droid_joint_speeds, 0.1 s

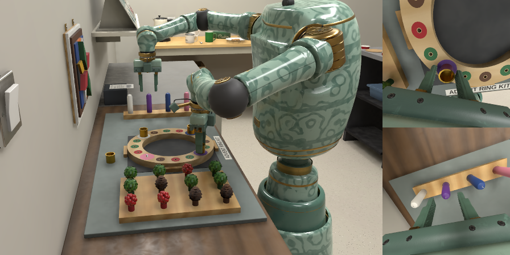R joints 105 61 -106 94 -116 95 99, 502 -374 137, 0 0 -100, -100 8 0, 48. L joints 83 27 -97 119 102 -101 103, 362 72 59, 0 0 -100, -37 -93 0, 40. Torso joints 307. Base. Camera 564 1165 557, -14 -92 -36, -99 16 0

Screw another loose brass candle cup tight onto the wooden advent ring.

[0.00, 0.00, 0.00, 0.01, 0.00, 0.00, 0.00, 0.56, 0.01, 0.00, -0.02, 0.04, -0.06, 0.02, 0.23, 0.64, 0.000, 0.000, 0.000, 0.00]
